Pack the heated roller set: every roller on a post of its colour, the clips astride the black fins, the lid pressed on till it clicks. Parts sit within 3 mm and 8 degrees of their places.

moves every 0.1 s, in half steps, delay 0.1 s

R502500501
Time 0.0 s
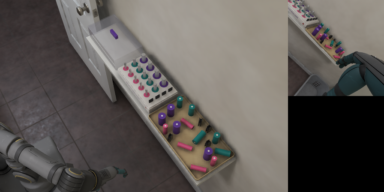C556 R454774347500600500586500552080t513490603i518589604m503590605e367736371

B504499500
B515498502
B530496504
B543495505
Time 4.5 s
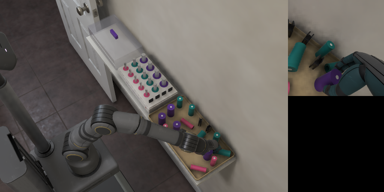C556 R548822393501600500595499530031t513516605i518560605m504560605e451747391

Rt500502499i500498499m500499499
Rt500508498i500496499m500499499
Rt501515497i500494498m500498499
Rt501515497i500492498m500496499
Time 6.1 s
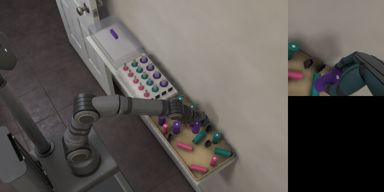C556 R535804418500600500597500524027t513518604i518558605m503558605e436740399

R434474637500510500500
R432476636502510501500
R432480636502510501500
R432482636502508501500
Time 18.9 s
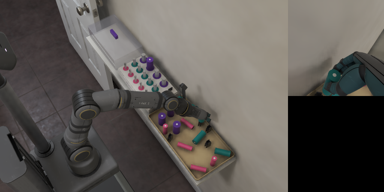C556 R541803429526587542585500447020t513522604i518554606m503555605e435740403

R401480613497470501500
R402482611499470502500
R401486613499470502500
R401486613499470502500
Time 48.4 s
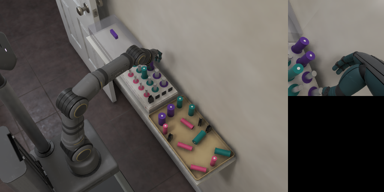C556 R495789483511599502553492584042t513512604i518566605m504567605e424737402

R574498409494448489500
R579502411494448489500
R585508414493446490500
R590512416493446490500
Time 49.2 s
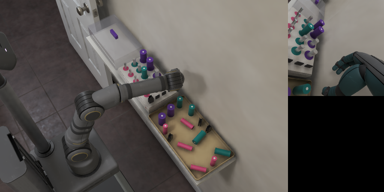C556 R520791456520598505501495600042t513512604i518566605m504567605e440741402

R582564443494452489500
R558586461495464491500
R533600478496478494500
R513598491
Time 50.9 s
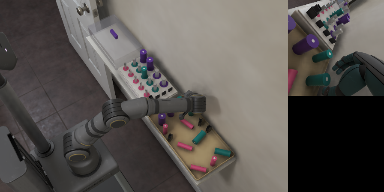C556 R535814446525597508470500595042t513512604i518566605m504567605e459754401

hold
hold
R500518500t500505500i499495500m500495500
R500536500
R499548502t500505500i500495500m500495500
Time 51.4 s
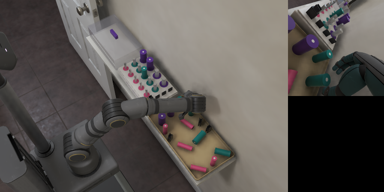C556 R535815446525597508470500595040t513513604i518565605m504566605e459754402

R499546502t500504500i500495500m500495500
R499532502t500504500i500495500m500495500
R500520500i500495500m500495500
R500508500t499504500i500495500m500495500
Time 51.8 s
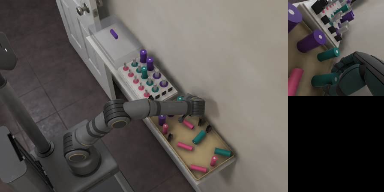C556 R534821447525597508470500595029t513518604i518559605m504560605e460755402

Rt499504500i500495500m500495500
Rt500499500i500497500m500495500
Rt501503499i500498499m500499499
Rt501510498i500496499m500499499
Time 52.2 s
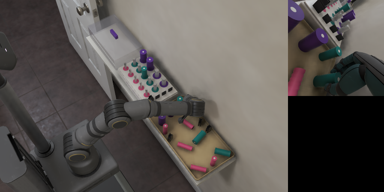C556 R534822447525597508470500595022t512520605i518555606m504555606e461755402

Rt501516496i500493498m500498498
Rm500496499
Ri499491497m500494498
R500494500500502500500
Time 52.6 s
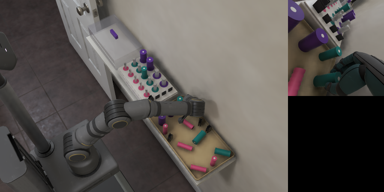C556 R534823447525597508470500595020t513522604i518554605m504555605e461755402

R499470502498506499500
R495440506498512499500
R480406519498520499500
R463388536500526500500
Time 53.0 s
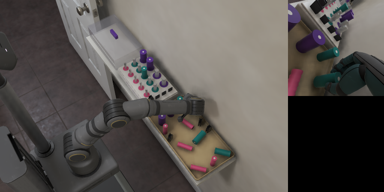C556 R534819447525597507472500596020t513522604i517554605m503555605e459754402

R442386557500532500500
R428396573500534500500
R415412588500536500500
R407428595502534501500
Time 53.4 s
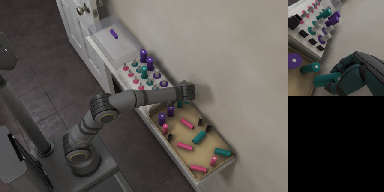C556 R527803454526597502487501599020t513522604i517554605m503555605e448746403

R400444601502534501500
R396456604502534501500
R393468607500536500500
R392478608500536500500
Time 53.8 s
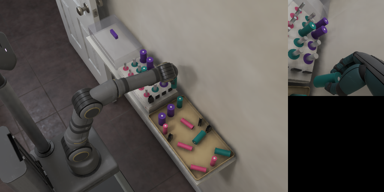C556 R512793468526597498506501600020t513522604i517554605m503555605e434740404

R391486610500536500500
R393492611502534501500
R393500611502534501500
R394508609503536499500
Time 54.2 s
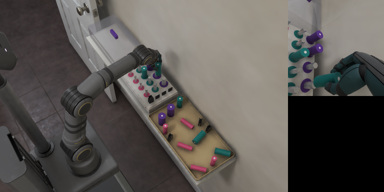C556 R496790485525597492524501597020t513522604i517554605m503555605e427738405

R402522602503534499500
R414536590503532499500
R441546561
R467550533
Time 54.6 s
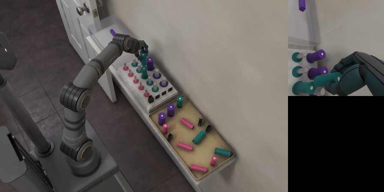C556 R480793501524597489541501591020t513522604i517554605m503555605e425739411

R488540512
hold
R501510498500502500500
hold
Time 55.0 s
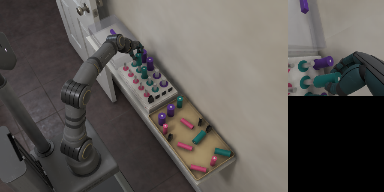C556 R475800505523597488546500589020t513522604i517554605m503555605e425740415

hold
hold
hold
R503500499503500504500
R503502499506500505500
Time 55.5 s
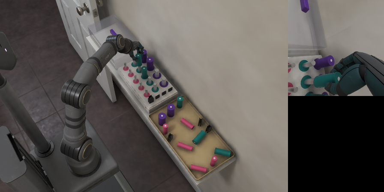C556 R475800505523597488546500589020t513522604i517554605m503555605e425740415

R504508497
R504510497
R503514499
R503516499
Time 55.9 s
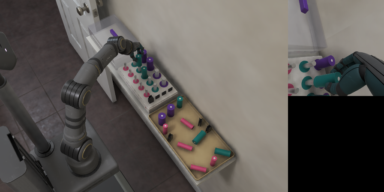C556 R476801505521597490546499589020t513522604i517554605m503555605e425740414

R501516498
R501516498
R501516498
R503516499
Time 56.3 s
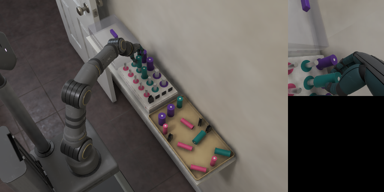C556 R476804505521597490546499589020t513522604i517554605m503555605e426740415

R503516499
R503514499
R501514498
R501514498
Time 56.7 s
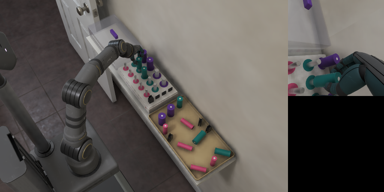C556 R476806505521597490546499589020t513522604i517554605m503555605e426740415

R501516498
R501516498
R501516498
R502514501
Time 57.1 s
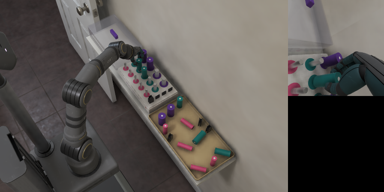C556 R476809505521597490546499589020t513522604i517554605m503555605e426741416

R502514501
R502516501
R501514498
hold
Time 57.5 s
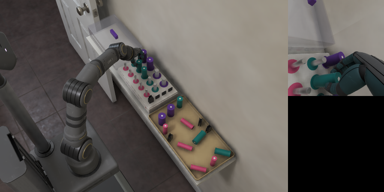C556 R476811505521597490546499589020t513522604i517554605m503554605e426741416

hold
hold
hold
hold
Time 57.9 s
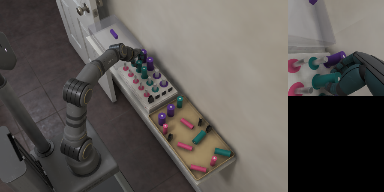C556 R476812505521597490546499589020t513522604i517554605m503554605e426741417

hold
R503500499
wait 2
R504498497t500507499i500495499m500497499
Rt500501500i500499500m500499500
R502496496t500499500i500501500m500501500
R502490496t500499500i500502500m500502500
R502466496t500498500i500502500m500503500
R503438493t500498500i500502500m500503500
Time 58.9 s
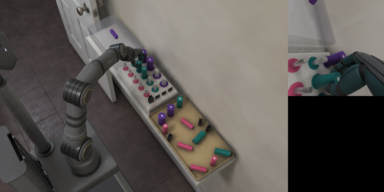C556 R476812505521597490546499589023t513520604i518555605m503555606e426741416

R514422471497500505500t500494500i500507500m500507500
R529424443496500509500t500496500
R547448409491498515500
R558472386490498517500
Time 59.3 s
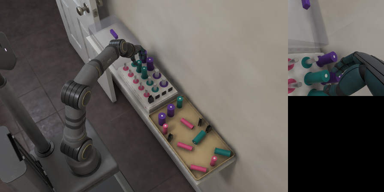C556 R477802501519598489546500589033t513516604i518562606m503562606e425739412

R565492371489496519500
R567502366490498517500
R569508362491496514500
R567512361493498510500
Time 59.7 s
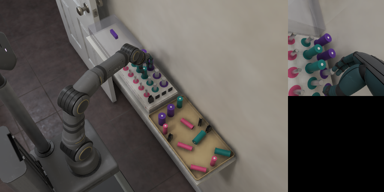C556 R486799483511598484545509589036t513515604i518563606m503563606e424738405

R567516361494496508500
R567518361
R567520361497498501500
R565522361501498498500
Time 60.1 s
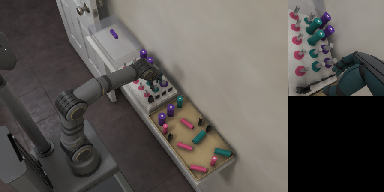C556 R496801462506598481543514589036t513515604i518563606m503563606e424737400

R565524361503498495500
R565530361504496491500
R564534362508496488500
R564540362509496486500
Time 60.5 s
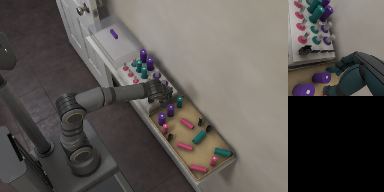C556 R507805441508598482542513590036t513515604i518563606m503563606e424737397

R562546363510498483500
R560552367511498481500
R555562378511498481500
R547570394510498483500
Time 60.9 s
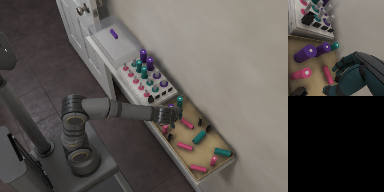C556 R517812421516598488541504591036t513515604i518563606m503563606e428737396

R535570421507498486500
R522564448505498489500
R513546473
hold
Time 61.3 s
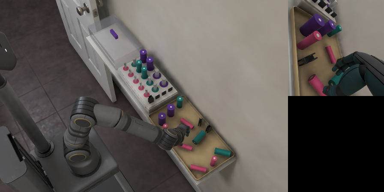C556 R523822407524597493540496591036t513515604i518563606m503563606e436739395

hold
hold
hold
hold
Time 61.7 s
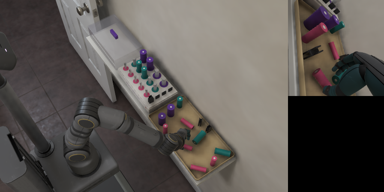C556 R524825405525597494540495592036t513515604i518563606m503563606e438740395

hold
hold
R499500502
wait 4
R496514503t500505500i500494500m500494500
R492528503
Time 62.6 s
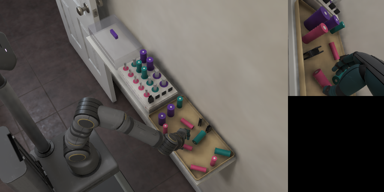C556 R524825406525597494540495592036t513515604i518563606m503563606e438740395

R489538504t500505500i500494500m500494500
R489538504t500505500i500494500m500494500
R492528503i500494500m500494500
Rt500504500i500494500m500494500
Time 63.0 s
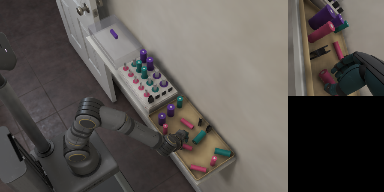C556 R522830406525597494540495592023t513520604i518556606m503556606e440741395

Rt500504500i500494500m500494500
Rt500502499i500498499m500499499
Rt501507498i500495498m500498498
Rt501512497i499493497m500497498
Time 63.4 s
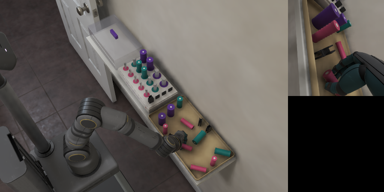C556 R522832406525597494540495592017t513522605i518552606m503552606e440741395

Rt501514496i499492497m500496498
Ri499491497m501495498
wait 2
R501478503505502504500
R500454504508504511500
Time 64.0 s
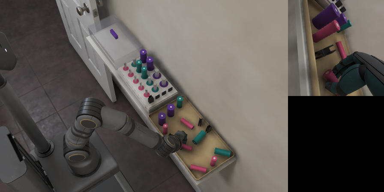C556 R522832406525597494540495592015t513524604i517551605m504552605e440741395

R496430514517508521500
R489418524524512529500
R480418537530514536500
R474422550531516539500
